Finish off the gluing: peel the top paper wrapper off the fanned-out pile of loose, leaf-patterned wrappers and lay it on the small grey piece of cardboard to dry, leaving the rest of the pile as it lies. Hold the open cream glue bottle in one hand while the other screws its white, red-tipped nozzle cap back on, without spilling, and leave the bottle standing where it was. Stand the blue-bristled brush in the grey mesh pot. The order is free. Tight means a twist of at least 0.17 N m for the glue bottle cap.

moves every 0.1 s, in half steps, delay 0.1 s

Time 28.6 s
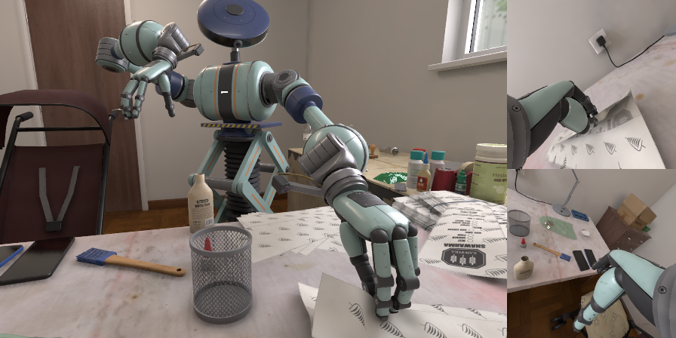C512 R438505430500600500447500415096t515488623i521606624m504606625r487607622e386457504 L538558318511593464474538589000t516458623i523447625m505451623r490456556e558527437

Lt500512501i501489500m501484502r500501505
Lt499521502i500481500m501478502r501504508
Lt500521502i500480500m500481502r500502508
Li500488500m500489501
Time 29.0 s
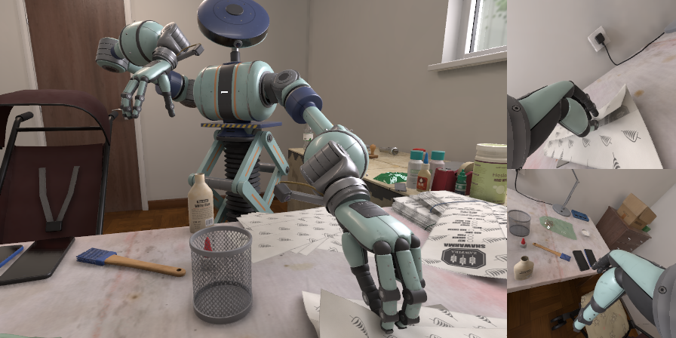C512 R438505430500600500447500415096t515488623i521606624m504606625r487607622e386457504 L538560318511593464474538589022t515471624i524435625m506434625r490459562e558527437

Lt500505500r500500503
Li500499500
hold
hold
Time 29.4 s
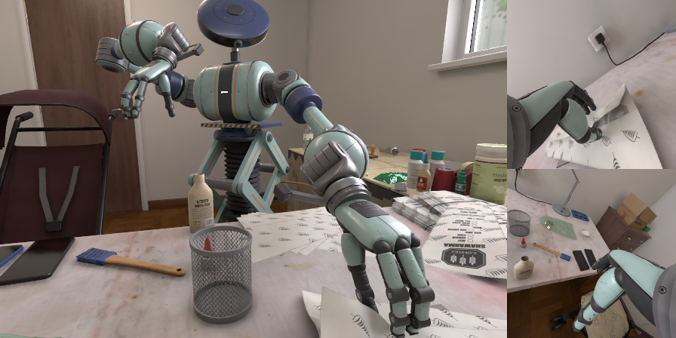C512 R438505430500600500447500415096t515488623i521606624m504606625r487607622e386457504 L538560318511593464474538589038t515480624i524427625m506427625r490460566e558527437

hold
hold
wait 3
L501496504
hold
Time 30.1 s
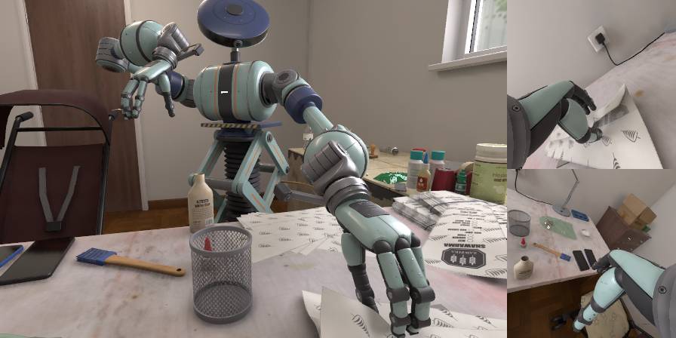C512 R438505430500600500447500415096t515488623i521606624m504606625r487607622e386457504 L538559318511593464474538589038t515480624i524427625m506427625r490460566e558527437

hold
hold
hold
Ri501500500r500492501
Ri502500500m501500500r500462496
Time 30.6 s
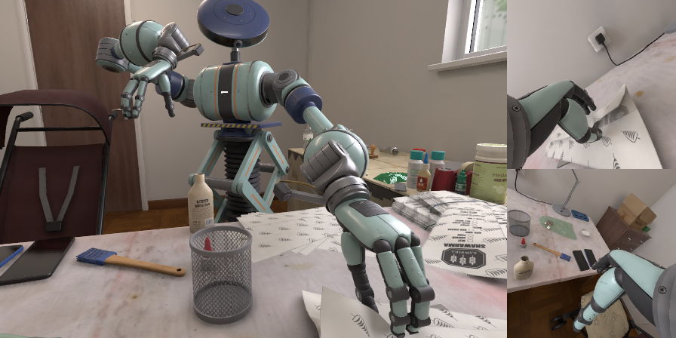C512 R438505430500600500447500415096t515488623i521606624m504606625r487607622e386457504 L538559318511593464474538589038t515480624i524427625m506427625r490460566e558527437

Rm502500500r502437471
Ri502500500m502500500r502446450
Rr503471453
Rr501495472
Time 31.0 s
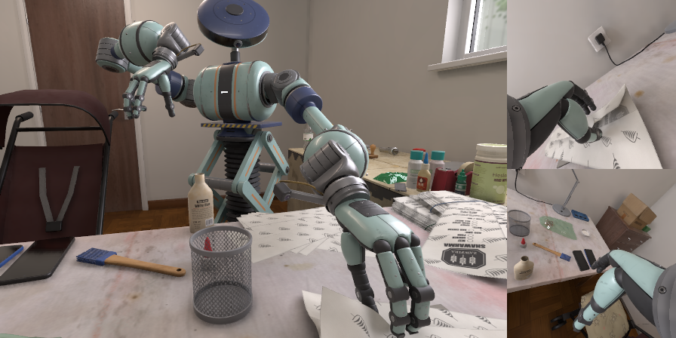C512 R438505430500600500447500415096t515488623i523605624m506606625r489541585e386457504 L538559318511593464474538589038t515480624i524427625m506427625r490460566e558527437

hold
Rr500501495
R507502504500498502500t500503501i500494501m500497500 L500486508t500503500i500497500m500497500
R518508504498492508500t500507501i500490501m500493500 L499466514e490488488
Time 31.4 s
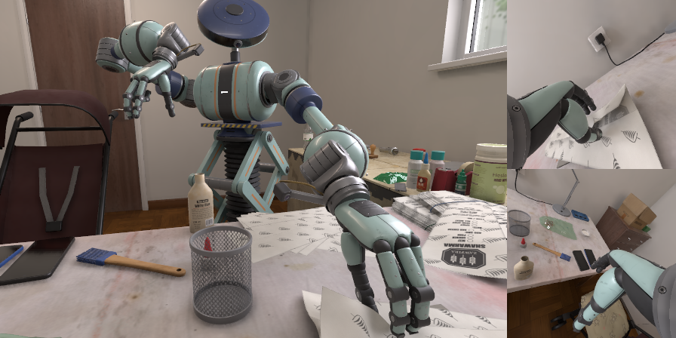C512 R438505430500600500447500415096t515488623i524605624m506606625r490540567e387457503 L538559318511593464474538589038t515480624i524427625m506427625r490460566e558527437

R532518505499484514500t500510501i500488501m500490500 L496444520e500482490
R546526505500478520500t500511501i500489500m500489500 L491426525502502500500
R556532507499474524500t500510500i500490500m500489500 L479424532504512501500
R558534508499474526500t500510500i500490500m500489500 L465434540506522499500
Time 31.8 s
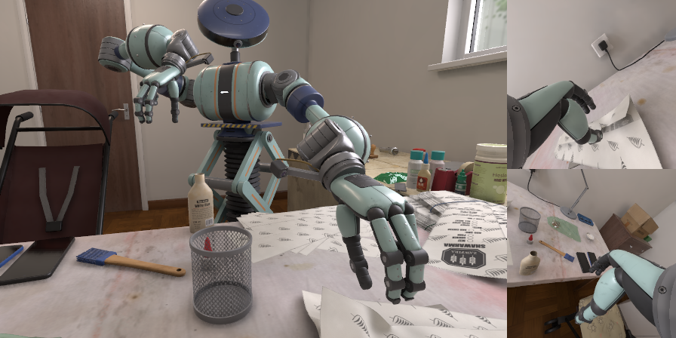C512 R445509430488599498459494409078t515499625i524590626m506595625r490541566e393456499 L536547322510593464476537590044t515482624i524424625m506424625r490460566e564523437

R558534508497472526500t500511500i500496500m500489500 L455452542509530498500
R558536506497472526500t500505500i500496500m500495500e545518471 L451466539511534496500
R554538503499472526500t500504500m500496500e539542467 L452478535511536496500
R553538501499472526500t500504500i500497500m500498500e534562466 L450482533511536496500
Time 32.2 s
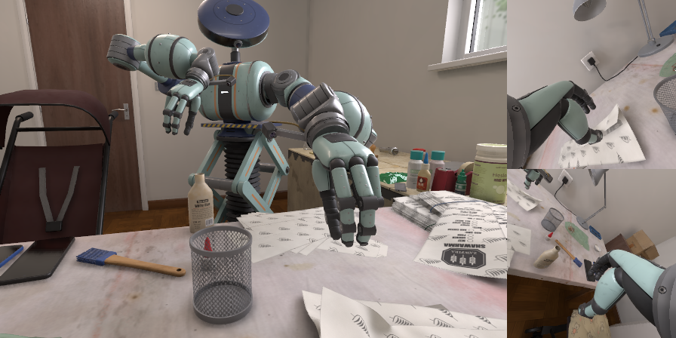C512 R456517431470595492481486403059t515509625i524583626m506584625r490541566e404459493 L525537330505595469498532595044t515482624i524424625m506424625r490460566e568520438

R552536496499472526500t501518498i499491499m500491498r500500498e531572468 L450482533511536496500
R549536492499472526500t500501500i500501500m500499500r500499500e532570472 L452482533511536496500
R548536487499472526500i500502500m500502500e534570476 L454484533511536496500
R544536483499472526500r500500501e530568482 L452484533511534498500
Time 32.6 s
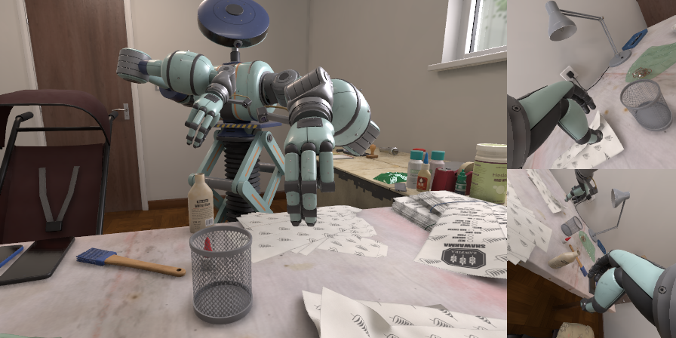C512 R466525429454587484505484401046t516518624i523579625m506579625r490540565e412472486 L514534337501597475525523594044t515482624i524424625m506424625r490460566e569517436

R541538478497472526500e525566487 L452482533511534498500
R536538473497470526500e525570489 L452482533511536496500
R535536468499470526500e524568493 L452482533511536496500
R534536466499472526500e523564497 L450482533511536496500
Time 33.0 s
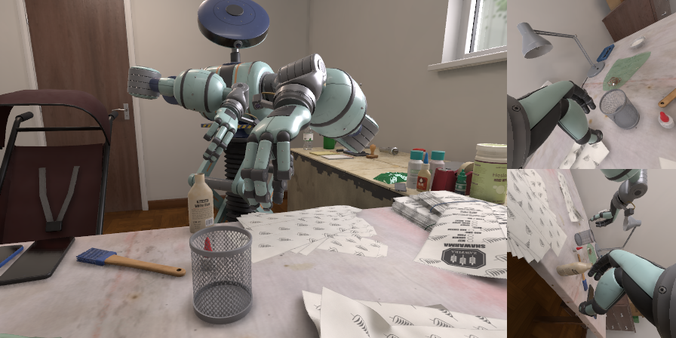C512 R474533422442577472528486405055t515512625i524582625m506583625r490540566e420485484 L503531344499599483550515585044t515482624i524424625m506424625r490460566e565515434

R532540464497472526500e520566500 L450486533513536497500
R530536461497472526500e520558502 L451480531511534498500
R528538465499472526500e520556504 L450488535511534496500
R527534467499474524500e520546504 L450492537511536496500
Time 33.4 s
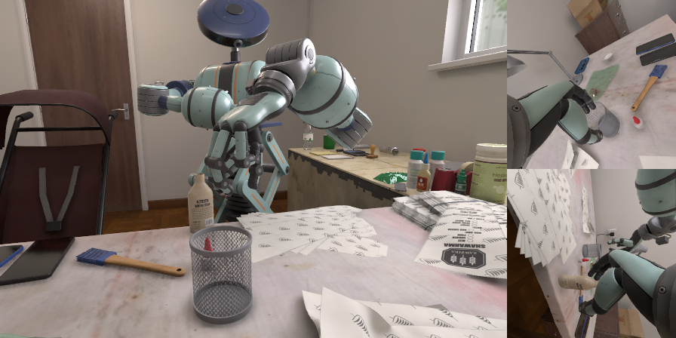C512 R480541413435564458549493413055t515512625i524582625m506583625r490540566e426498484 L492528350498600492571507570044t515482624i524424625m506424625r490460566e558513430

R522526472498478518500e518528502 L450504535511534498500
R516518481497484514500 L455532531509532498500
R508510489498490508500 L466556526507524497500
L482576517504512499500
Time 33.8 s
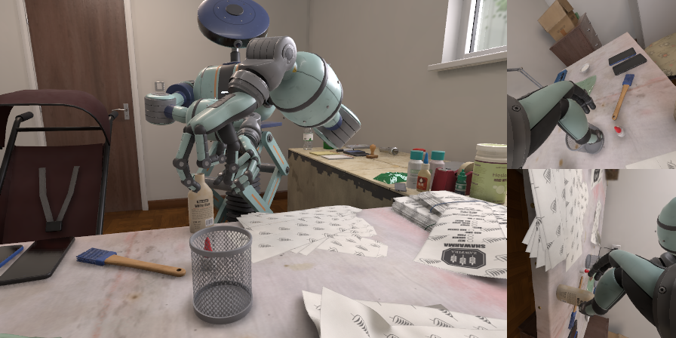C512 R484546407434555448562500421055t515512625i524582625m506583625r490540566e429500484 L482532357500600499586501551044t515482624i524424625m506424625r490460566e551514429

L496574507
L501558504
L502534502
L502514502
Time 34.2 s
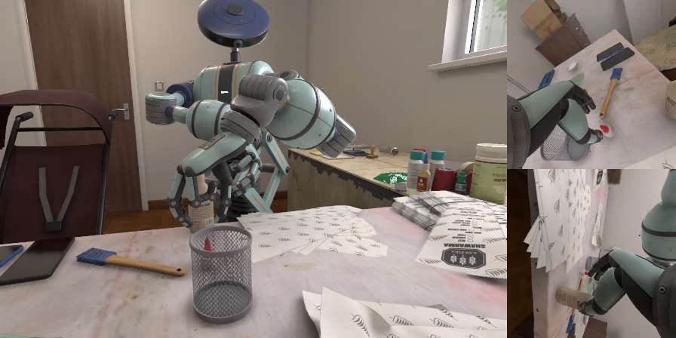C512 R485546407434555448562500422055t515512625i524582625m506583625r490540566e429500484 L480545358500600501588500548044t515482624i524424625m506424625r490460566e552519431

R502498502
hold
hold
hold
R501498504
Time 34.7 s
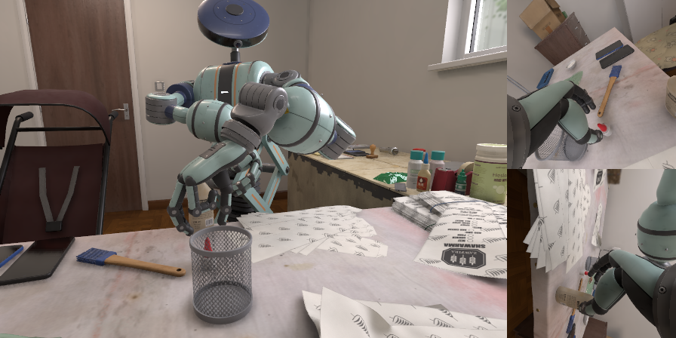C512 R485546407434555448562500422055t515512625i524582625m506583625r490540566e429500484 L480547358500600500588500548044t515482624i524424625m506424625r490460566e552520431

hold
R501498504
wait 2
R502498502
R500500502 L502500502
R491508494 L505512503
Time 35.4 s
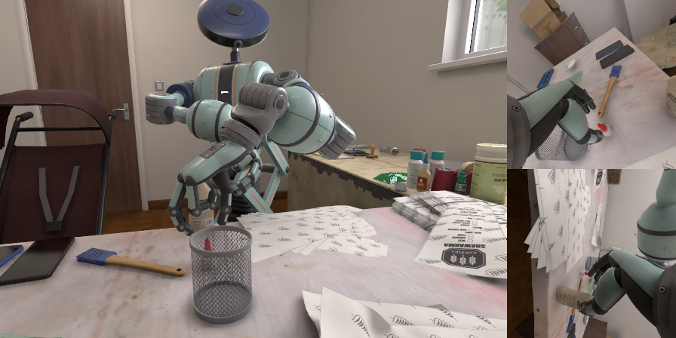C512 R485546407434555448562500422055t515512625i524582625m506583625r490540566e429500484 L480547358500600500588500548044t515482624i524424625m506424625r490460566e552520431

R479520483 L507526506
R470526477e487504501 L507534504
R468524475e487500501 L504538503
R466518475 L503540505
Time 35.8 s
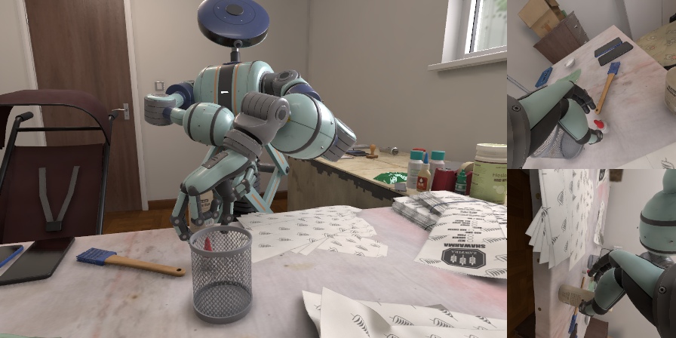C512 R480551403434554448562500422055t515512625i524582625m506583625r490540566e427500484 L481553358500600500588500548044t515482624i524424625m506424625r490460566e552523433

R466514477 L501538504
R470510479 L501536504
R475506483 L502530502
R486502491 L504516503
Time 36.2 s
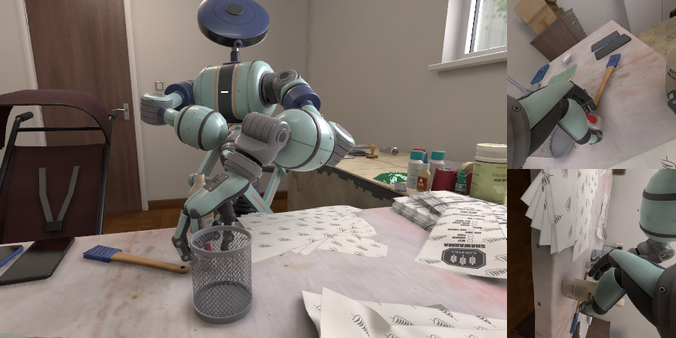C512 R474554398434555448562500422055t515512625i524582625m506583625r490540566e425501484 L481561358500600500588500548044t515482624i524424625m506424625r490460566e552525434

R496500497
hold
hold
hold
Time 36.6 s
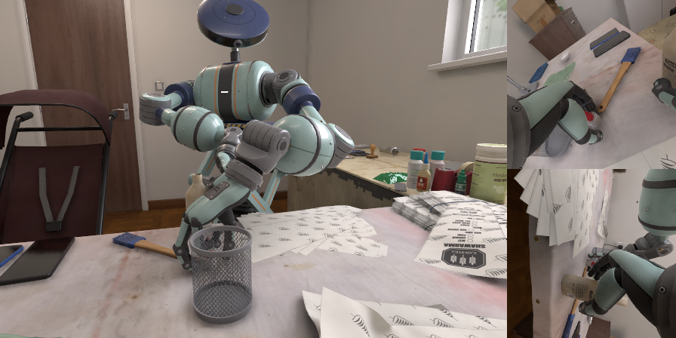C512 R472554397434555448562500422055t515512625i524582625m506583625r490540566e424501484 L481563358500600500588500548044t515482624i524424625m506424625r490460566e552526435

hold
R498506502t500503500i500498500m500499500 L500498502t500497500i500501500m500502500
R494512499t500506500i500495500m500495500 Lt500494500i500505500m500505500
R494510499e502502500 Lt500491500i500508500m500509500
